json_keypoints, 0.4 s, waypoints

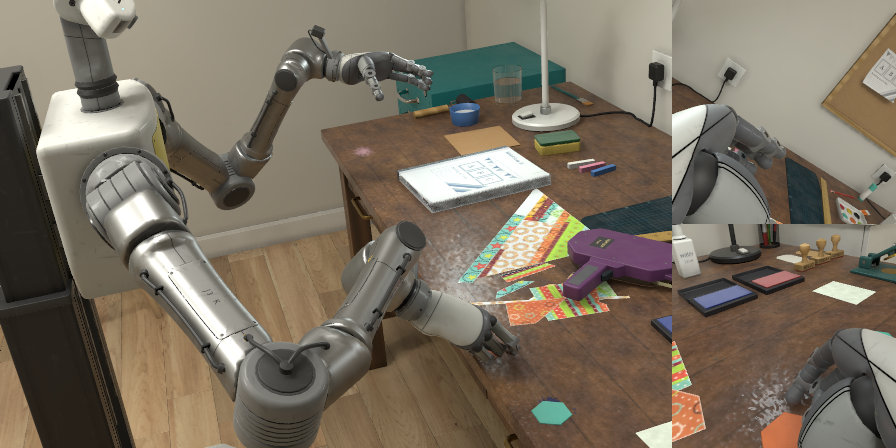R 568 -311 770, 50 33 -80, 55 -84 -1, 35, tips 14 15 126, 16 86 128, 6 47 80, -11 43 71. L 619 248 1033, 34 -88 -32, -94 -35 -1, 104, tips 9 10 133, 25 -112 135, 6 -113 135, -11 -113 131. Camera 174 -1373 1543, 15 89 -43, 97 -22 -12
{"right": {"points": [508.9, -350.5, 866.4, 553.3, -287.7, 770.2, 583.5, -334.2, 769.7], "thumb": [13.5, 15.1, 125.6], "index": [16.2, 86.4, 127.7], "middle": [6.5, 47.0, 80.4], "ring": [-10.8, 43.5, 71.4]}, "left": {"points": [577.8, 354.0, 1071.5, 560.7, 226.1, 1032.1, 676.4, 269.8, 1033.9], "thumb": [8.8, 9.9, 133.1], "index": [24.9, -112.5, 134.8], "middle": [6.5, -112.5, 135.3], "ring": [-11.4, -113.3, 131.3]}}

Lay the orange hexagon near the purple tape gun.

{"right": {"points": [508.4, -350.6, 860.3, 555.3, -292.0, 763.7, 581.1, -331.9, 763.7], "thumb": [14.5, 19.0, 122.3], "index": [16.2, 78.5, 123.4], "middle": [6.5, 47.1, 80.6], "ring": [-11.0, 43.8, 71.7]}, "left": {"points": [578.3, 353.7, 1071.5, 561.2, 225.7, 1032.1, 676.9, 269.5, 1034.0]}}
